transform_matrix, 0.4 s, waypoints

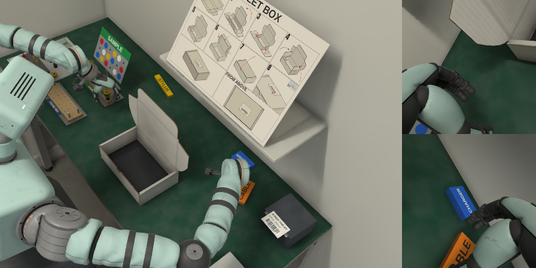R 656 -269 65, 1 2 -100, 91 40 2, 69, tips 12 -1 105, 17 80 106, 3 80 105. L 487 236 118, -7 3 -100, -92 38 8, 46, tips 13 -10 104, 18 -68 106, 3 -68 106. Base. Camera 11 -763 1216, 45 47 -76, 77 -63 6
right matrix: -0.404 0.915 0.006 0.656 0.915 0.403 0.025 -0.269 0.021 0.015 -1.000 0.065; gripper: 0.069; thumb: 0.012 -0.001 0.105; index: 0.017 0.080 0.106; middle: 0.003 0.080 0.105
left matrix: -0.385 -0.920 -0.071 0.487 -0.923 0.384 0.028 0.236 0.002 0.077 -0.997 0.118; gripper: 0.046; thumb: 0.013 -0.010 0.104; index: 0.018 -0.068 0.106; middle: 0.003 -0.068 0.106
base: 0.000 0.000 0.000

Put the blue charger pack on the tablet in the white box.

right matrix: 0.007 1.000 -0.001 0.754 1.000 -0.007 -0.001 -0.211 -0.001 -0.001 -1.000 0.059; thumb: 0.013 -0.002 0.104
left matrix: -0.386 -0.920 -0.071 0.487 -0.923 0.385 0.027 0.237 0.002 0.076 -0.997 0.117; gripper: 0.045; thumb: 0.013 -0.010 0.105
